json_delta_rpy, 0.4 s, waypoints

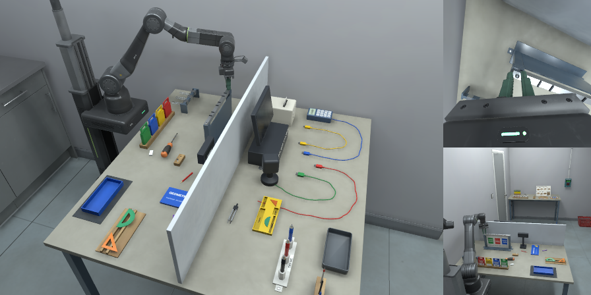R 689 126 212, 0 0 -100, 48 -88 0, 15. Base. Camera 1281 -1402 1162, -30 71 -64, 93 36 -4

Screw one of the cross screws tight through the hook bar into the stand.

{"arm": {"position": {"x": -4.6, "y": -19.5, "z": 31.3}, "rotation": {"roll": 0.0, "pitch": -0.1, "yaw": 5.2}, "grip": 0.20}, "base": {"forward": 0.1, "left": 0.0, "turn_left": 0.0}}
